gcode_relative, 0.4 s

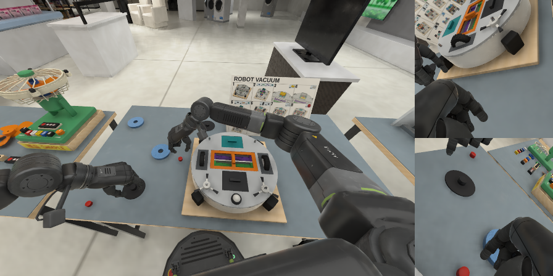R 467 24 896, -1 -1 -100, 1 100 -1, 21, tips 15 22 124, 15 72 125, 6 44 74, -10 40 66, -22 39 60. L 314 195 920, 0 -1 -100, -33 94 -1, 20, tips 15 -23 124, 15 -72 126, 6 -43 74, -10 -40 66, -21 -39 59. Base. Head -11 46. Camera 91 -13 1381, 65 -14 -75, -20 -98 1

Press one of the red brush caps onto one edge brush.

T1 G91 G1 X0.7 Y4.2 Z-10.6 A0.4 B0.2 C1.0 S20.3
T2 G91 G1 X12.3 Y99.3 Z-17.7 A-0.1 B-0.2 C14.0 S19.9
